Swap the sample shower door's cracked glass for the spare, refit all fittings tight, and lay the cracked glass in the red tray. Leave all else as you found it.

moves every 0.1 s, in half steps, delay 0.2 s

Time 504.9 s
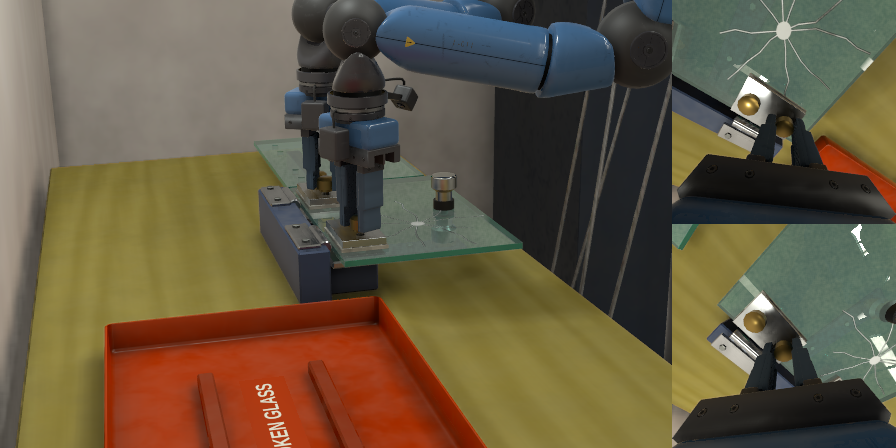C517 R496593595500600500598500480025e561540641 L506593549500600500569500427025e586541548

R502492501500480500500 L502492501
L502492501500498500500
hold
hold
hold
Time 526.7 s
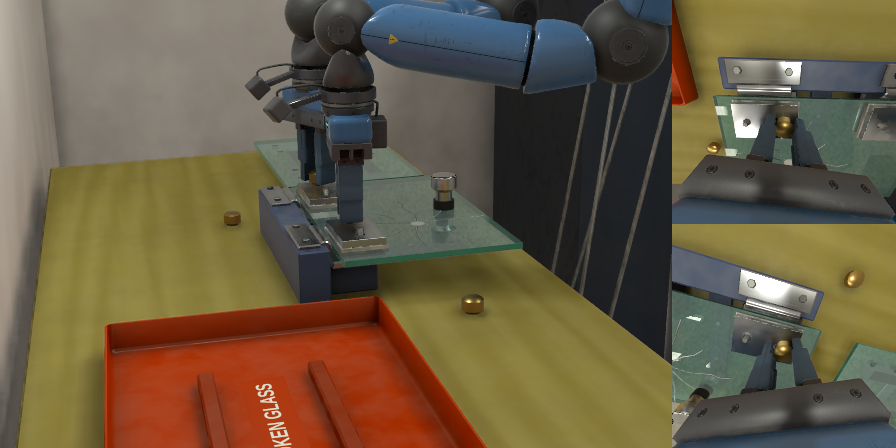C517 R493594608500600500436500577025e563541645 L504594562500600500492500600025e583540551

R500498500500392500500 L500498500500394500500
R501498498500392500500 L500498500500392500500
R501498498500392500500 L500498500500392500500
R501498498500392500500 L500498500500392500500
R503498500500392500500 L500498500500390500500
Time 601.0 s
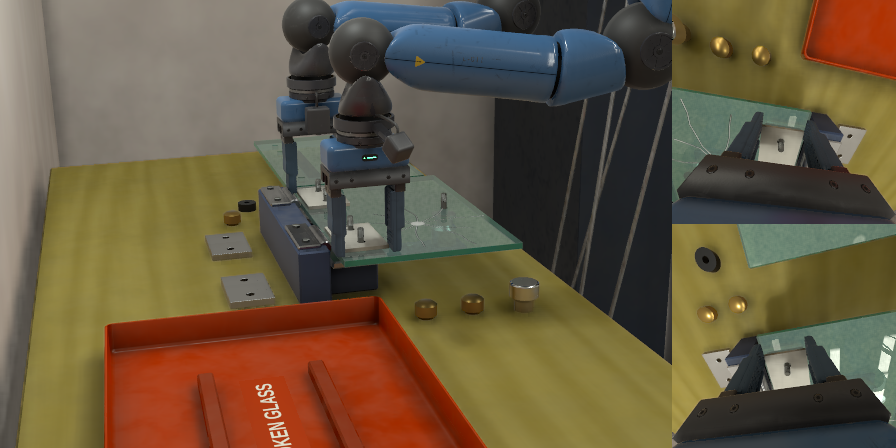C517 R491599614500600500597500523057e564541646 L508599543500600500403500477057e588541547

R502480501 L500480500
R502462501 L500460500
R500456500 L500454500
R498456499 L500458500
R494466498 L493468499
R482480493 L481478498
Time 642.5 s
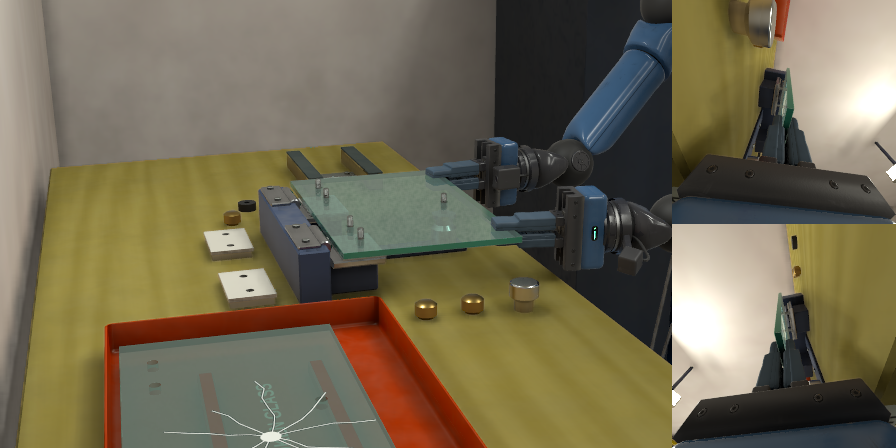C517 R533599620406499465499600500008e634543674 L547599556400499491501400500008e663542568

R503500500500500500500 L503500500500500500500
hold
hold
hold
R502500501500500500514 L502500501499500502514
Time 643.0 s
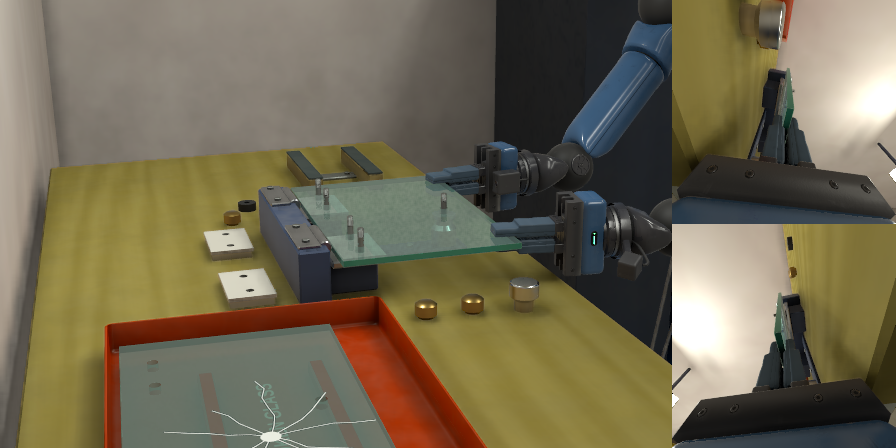C517 R533600620406500465500600500008e633543673 L547600556400500491500400500008e661542567

hold
hold
hold
L503502500
hold
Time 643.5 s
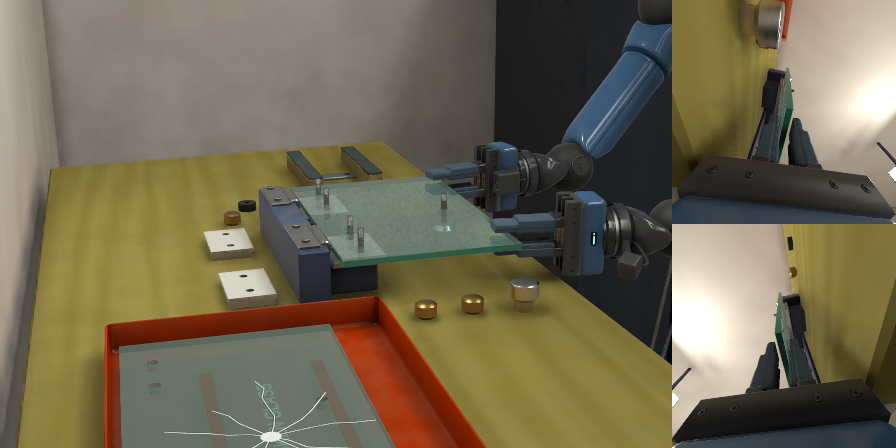C517 R533600620406500465500600500022e633543673 L547600556400499491501400500022e661542567

hold
hold
hold
R516500505 L515500504
R532500508 L529498508
R541496510499500502500 L542496511
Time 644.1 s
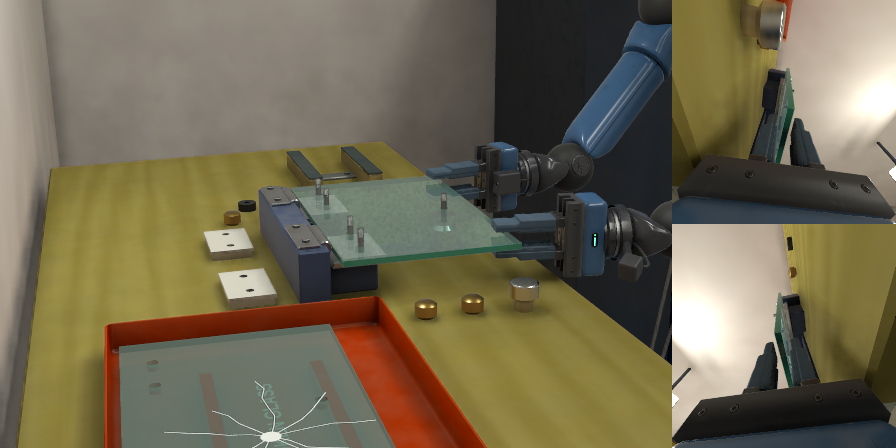C517 R533600620406500465500600500022e633543673 L548600556400499491501400501022e660543567

R542490511 L544492512
R532480505496494492500 L534484509503500493500
R516472500495488481500 L519476505505500484500
R507466498497488475500 L509466502505500478500
R503464497499488473500 L502462501504500475500
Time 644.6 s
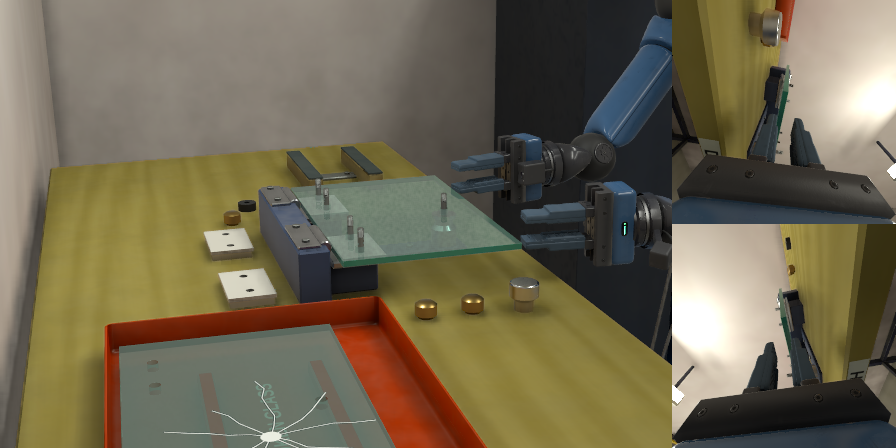C517 R543597622408504462505600498022e642542680 L557598559400504491496400499022e672541568

R498466496500488472500 L496466499505500471500
R493472497504490470540 L493474497505500468540
R485480496508492468540 L487478494506500467540
R479484494509492466540 L481484495506498467540
R472488493511494468540 L475488493505498465540
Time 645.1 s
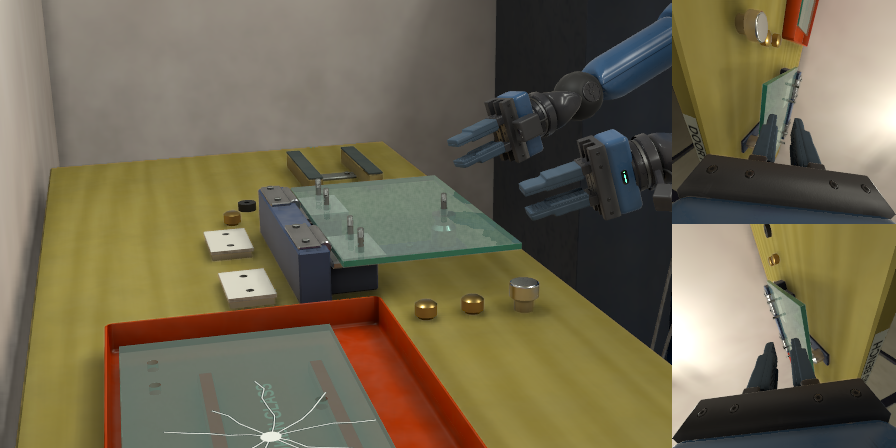C517 R542589621416529453532595501022e654539685 L557589558405531492470405494022e685538569

R468494492514496467531 L470492489505498465531
R464498494514498467500 L466496488506498467500
R461500494515500469500 L462500487506496467500
R460504496516502467500 L462504487505496465500
R461506494516502467500 L462504487504496467500
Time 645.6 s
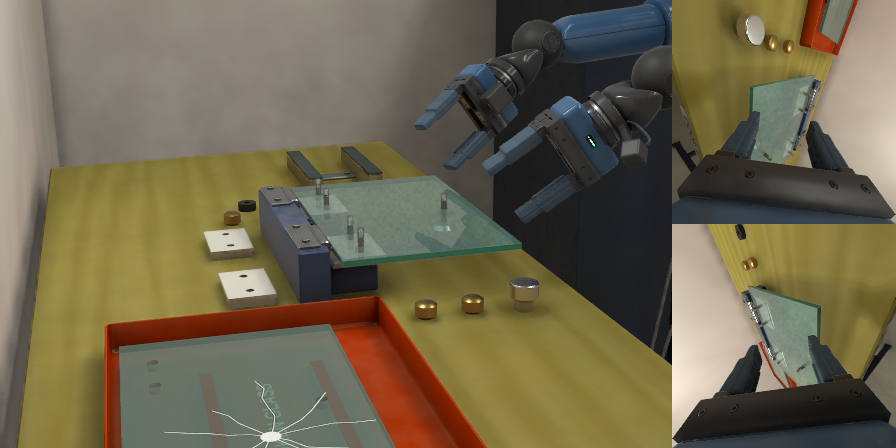C517 R534586620432558455559580513066e647541679 L549587556420560493441420488066e676540569

R465506495517502470500 L466504488504498467500
R468506498517502470500 L469506490505498465500
R473506499517504470500 L473506491505496465500
R476504498517504470500 L476504491505496465500
R478502498518504471500 L481502492505498465500
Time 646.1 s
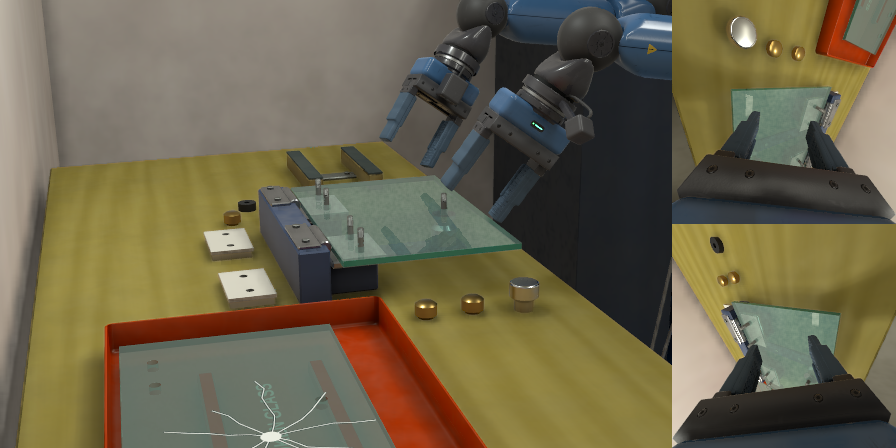C517 R523588618452581468580556522066e627542670 L539588553444582494419443483066e654543567

R480502499518506471500 L482502493505498465500
R482502501518506471500 L482504493504498467500
R484502500518504471500 L484502495505498468500
R487502500518504471500 L488500496505498468500
R489500501518506471500 L491500495504498467500
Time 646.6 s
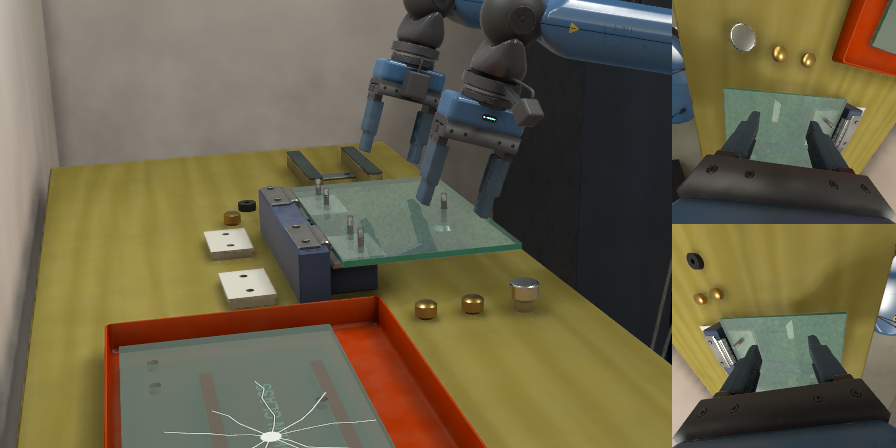C517 R517589618479597487594524525066e602537659 L533589550476597497405476478066e626537563

R493498502516504474500 L493498497504498470500
R496498502512504479500 L496498499503500477500
R499498502507502488500 L500498500502500488500
R500498500 L500498500
L502498501500500500500
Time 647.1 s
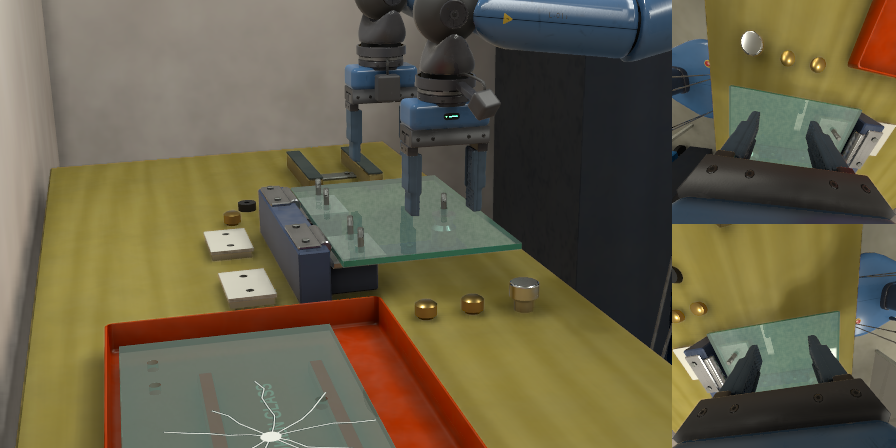C517 R515589619499600500597501523066e589530652 L531589550499600500403499477066e612531561

hold
hold
B502500500
B506501500
B511501500
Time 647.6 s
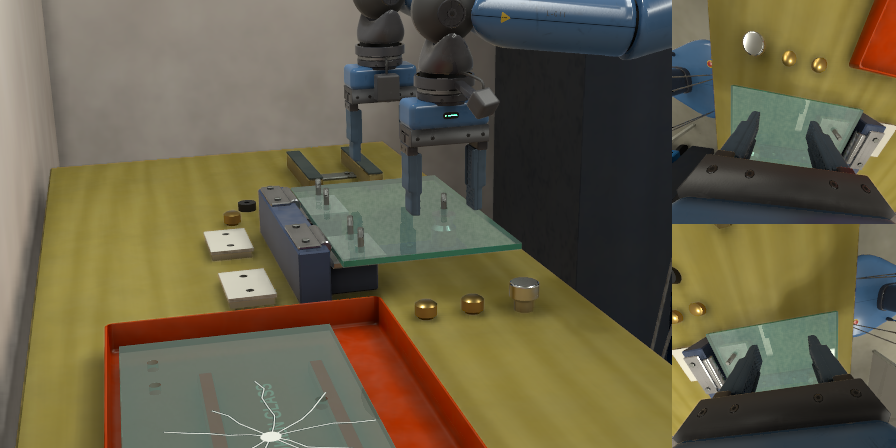C517 R515589619500600500597500523066e588529652 L531589550500600500403500477066e611530561

B515502500
B518502500
B521503500
B524503500
B527503500
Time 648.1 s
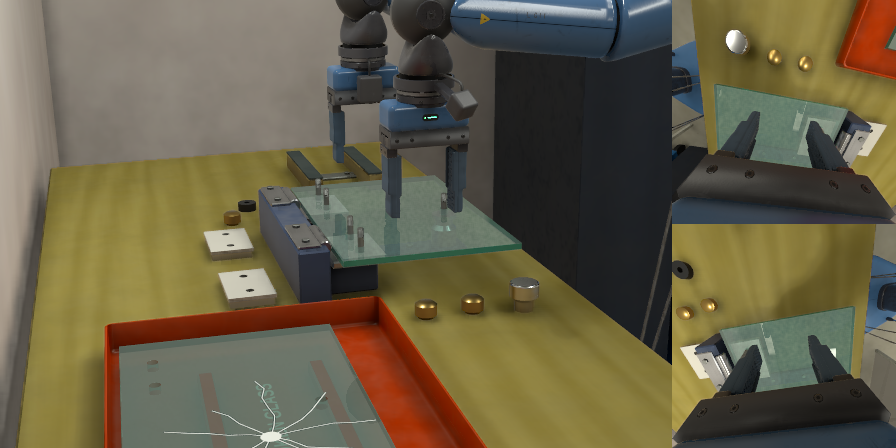C517 R508589616500600500597500523066e582529650 L524589547500600500403500477066e605530558

B529503500
B530504500
B531504500
B532504500
B532504501
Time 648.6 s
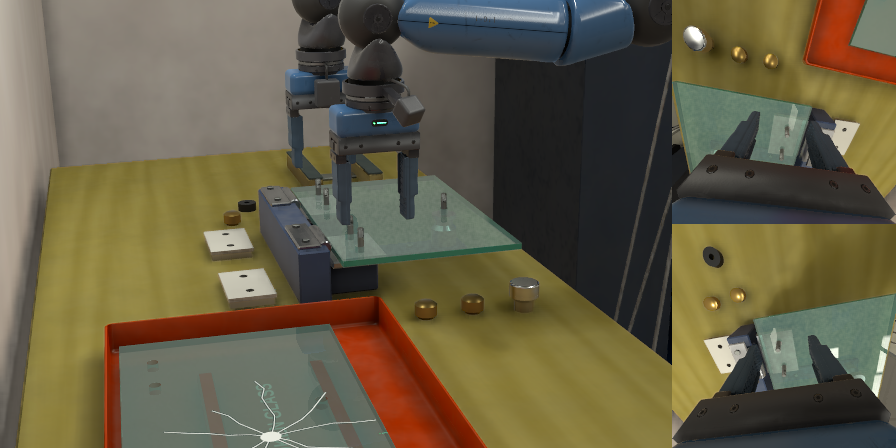C517 R493589610500600500597500523066e568529644 L509589542500600500403500477066e590530553

B532504501
B530504500
B528503500
B526503500
B524503500
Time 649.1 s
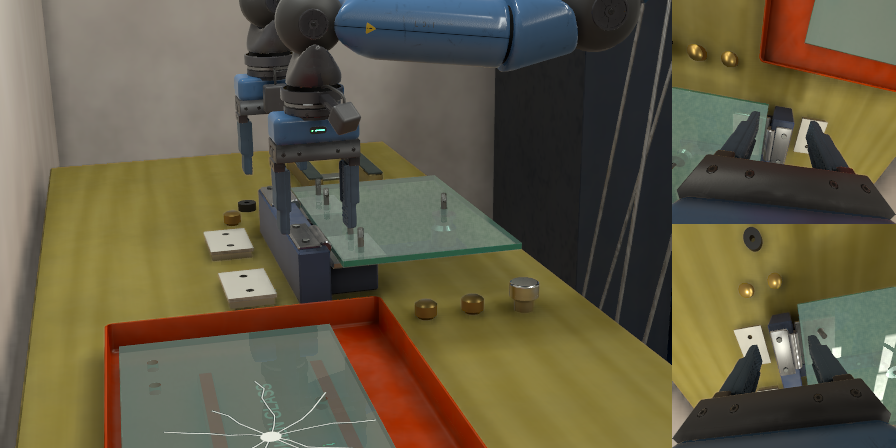C517 R475589603500600500597500523066e548529637 L491589535500600500403500477066e570530546

B521503500
B517502500
B513501500
B509501500
B505501500
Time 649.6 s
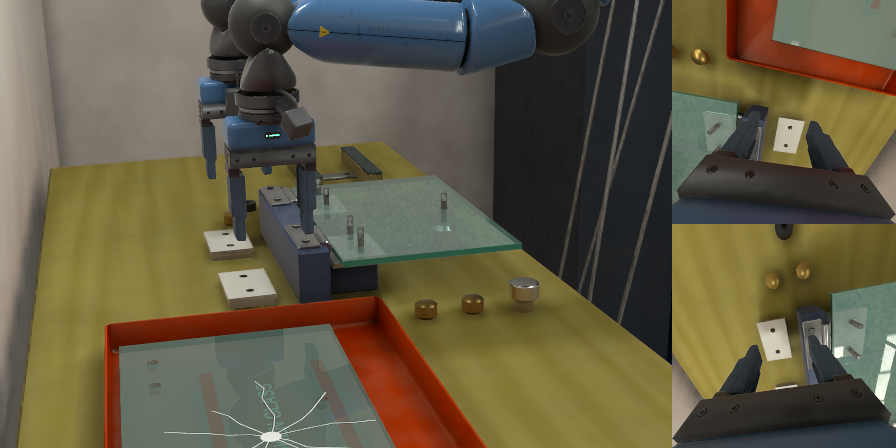C517 R465589600500600500597500523066e539529634 L481589531500600500403500477066e561530542

hold
hold
L503498500
hold
hold
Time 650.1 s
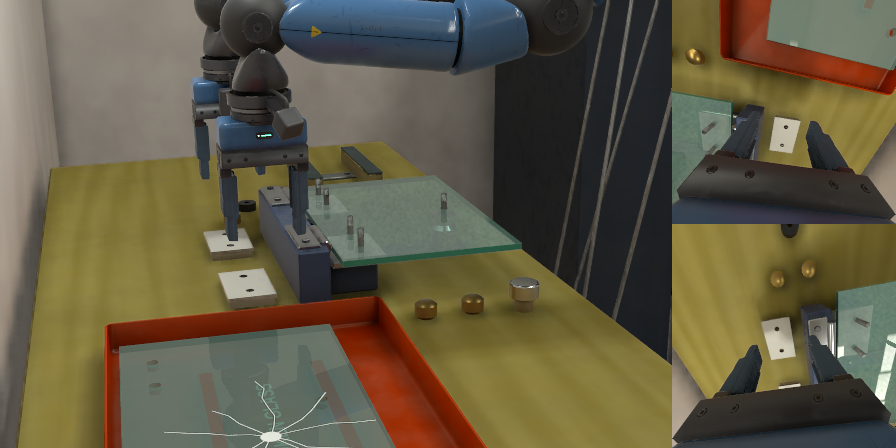C517 R464589599500600500597500523066e536529633 L480589530500600500403500477066e559530541

hold
R491504508 L492502509
R485508516 L485508519
R482520522 L480522522
R481538523 L478536524
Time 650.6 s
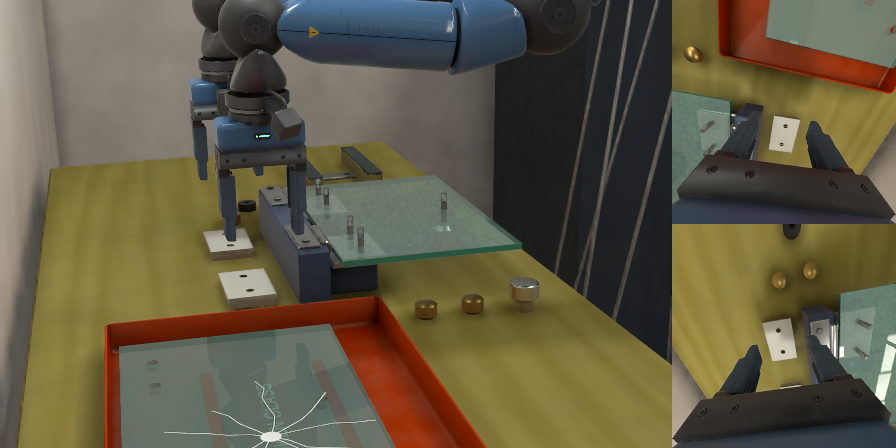C517 R462590600500600500597500523066e536529633 L479590532500600500403500477066e559530542

R485556516 L482552519
R491562508 L491564511
R496550502 L497552503
R500532500 L501534498
R503512500 L501514498
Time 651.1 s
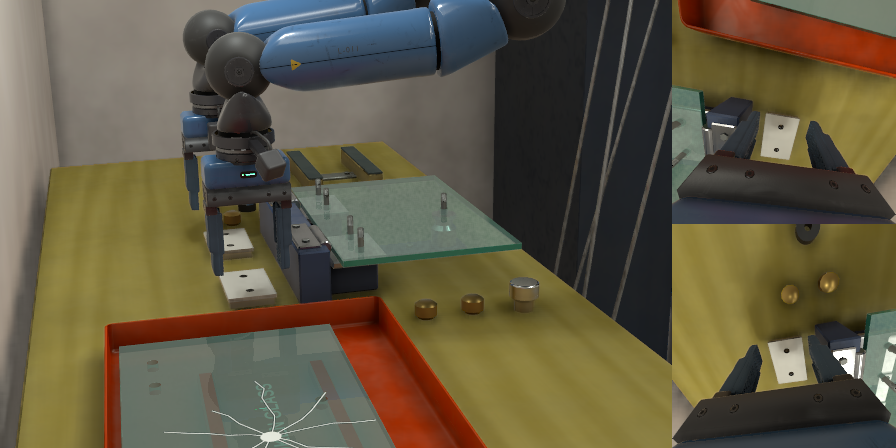C517 R458604605500600500597500523066e530525633 L474604536500600500403500477066e552525543

R503502500
hold
hold
hold
hold
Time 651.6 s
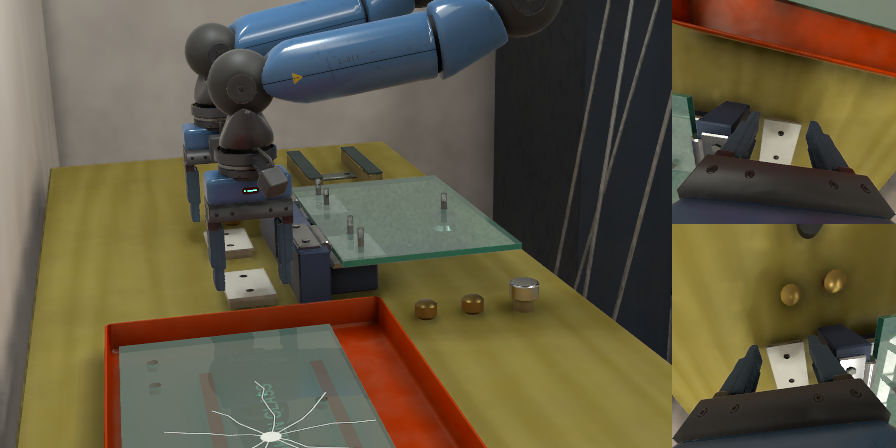C517 R458606604500600500597500523066e530525633 L475606536500600500403500477066e551525543

hold
hold
R500510500 L500510503
R500522500 L500520503500498500500
R499524502500502500500 L499524502
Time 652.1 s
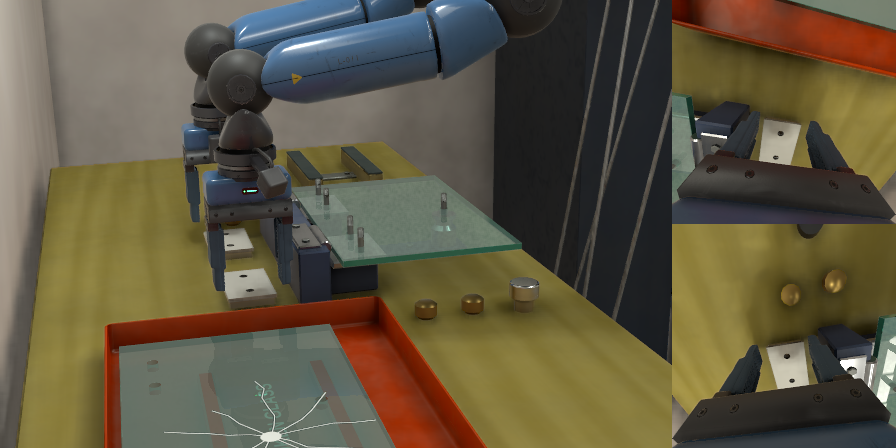C517 R458606604500600500597500523066e530525633 L474606536500600500403500477066e551525543

R500520500500502500478 L500522500500500500478
R500512500 L500512500
hold
hold
hold
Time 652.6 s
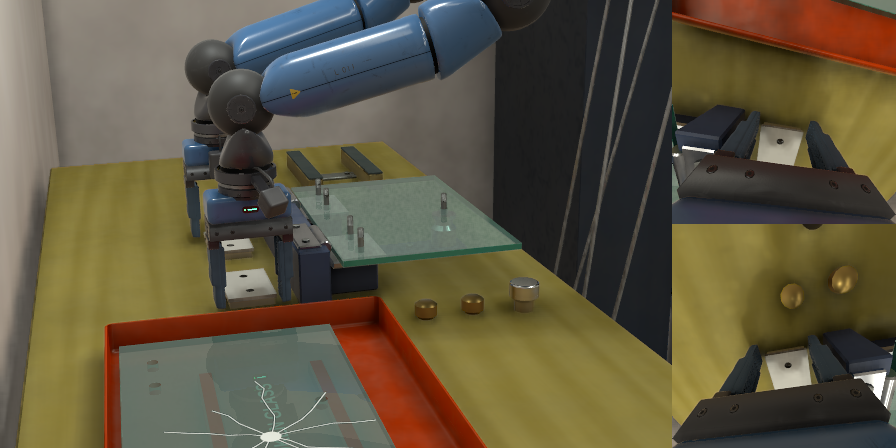C517 R458611604500600500597500522059e528523632 L474611536500600500403500476066e549523543

hold
hold
hold
hold
R500486500 L500486500
R500468500 L500468500
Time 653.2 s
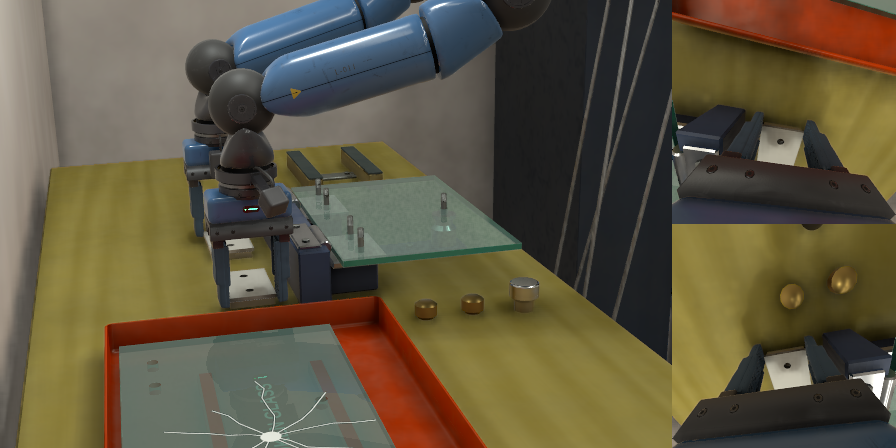C517 R458611605500600500597500522057e528523632 L474611536500600500403500476057e549523543

R502446501 L502446501
R504430501 L504432501
R512428502 L512428502
R522434505 L522434505
R538450510 L538448507
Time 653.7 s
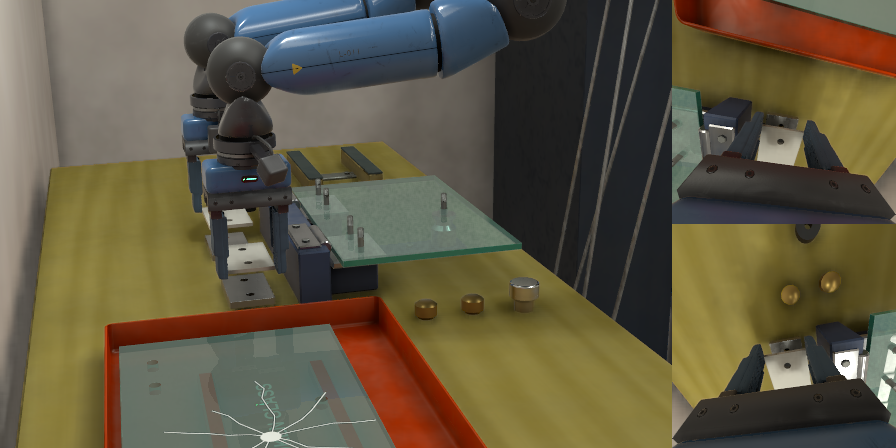C517 R458600605499600500597501522057e532527634 L474601536500600500403500476057e553526543

R554466516 L555466511
R573482521 L576482515
R586492524 L589494518
R591498524500498497500 L593500519
R586502524 L587502516
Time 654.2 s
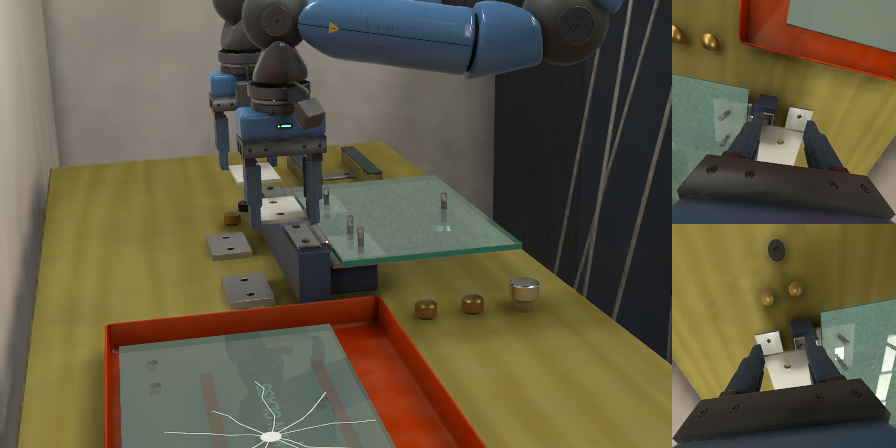C517 R471588608499600500597501522057e545535638 L487588539499600500403499476057e567534545

R566508517500500500500 L565506512
R540514511 L542512508
R516518505 L519518505
R503518500 L502520501
R500512500
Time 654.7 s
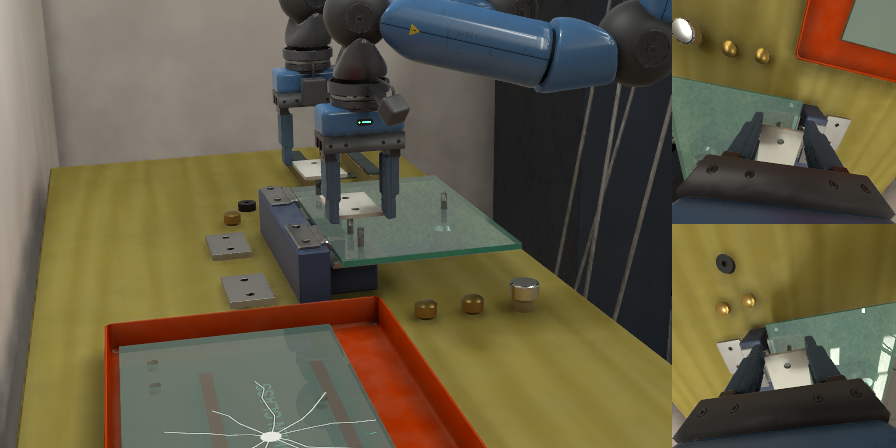C517 R491589614499600500597501523057e563541645 L508589543499600500403500476057e587541547

R500504500 L498502499500502500500
hold
hold
hold
hold
